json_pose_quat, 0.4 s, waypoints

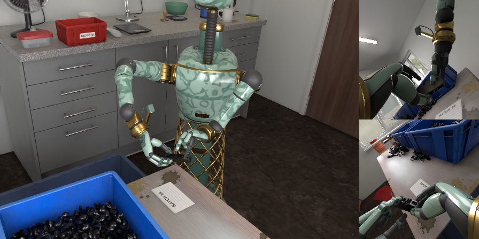R 519 -86 842, -14 89 -43, 88 -9 -46, 11, tips 12 27 105, 17 51 105, 3 51 106. L 508 -53 855, 75 -39 -53, -46 27 -85, 28, tips 13 -12 105, 13 -68 105, 5 -37 62. Camera 1433 17 1474, -88 -8 -47, -12 99 6
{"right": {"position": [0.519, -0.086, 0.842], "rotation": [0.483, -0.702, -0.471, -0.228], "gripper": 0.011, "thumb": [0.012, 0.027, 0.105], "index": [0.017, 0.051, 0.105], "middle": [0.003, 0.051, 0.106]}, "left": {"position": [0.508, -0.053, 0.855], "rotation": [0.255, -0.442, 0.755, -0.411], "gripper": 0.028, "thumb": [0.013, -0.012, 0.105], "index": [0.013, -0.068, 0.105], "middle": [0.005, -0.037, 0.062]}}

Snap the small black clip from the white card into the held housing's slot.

{"right": {"position": [0.519, -0.086, 0.841], "gripper": 0.000, "thumb": [0.014, 0.041, 0.101], "index": [0.018, 0.042, 0.103], "middle": [0.004, 0.044, 0.103]}, "left": {"position": [0.518, -0.059, 0.847], "rotation": [0.251, -0.445, 0.756, -0.409], "gripper": 0.018, "thumb": [0.013, -0.018, 0.105], "index": [0.013, -0.060, 0.105]}}
